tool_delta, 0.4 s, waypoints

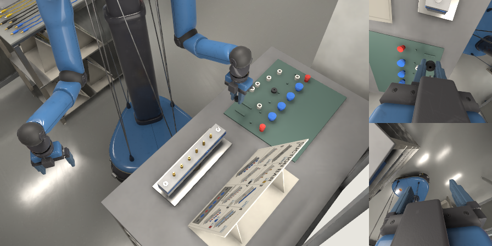R -500 1072 516, 0 100 0, -96 0 -27, 94. L 168 1063 795, 5 100 -4, -76 6 65, 24. Base. Camera 1207, -3 84 54, 100 4 0

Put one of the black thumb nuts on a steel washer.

R500500500 L650498496499504496496 B500500500
